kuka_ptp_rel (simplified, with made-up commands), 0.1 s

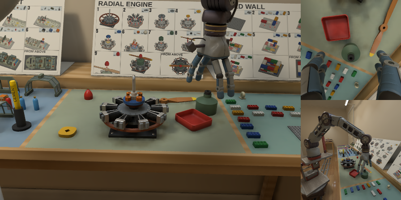R joints -13 51 71 0 57 -69, 965 162 90, 0 1 -100, 14 99 1, 126, tips 19 -72 147, 18 73 147, -18 73 147, -18 -73 147. Torso joints 393. Base. Camera 390 -319 355, 55 74 -40, 81 -59 2

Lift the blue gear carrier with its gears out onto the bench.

; hold
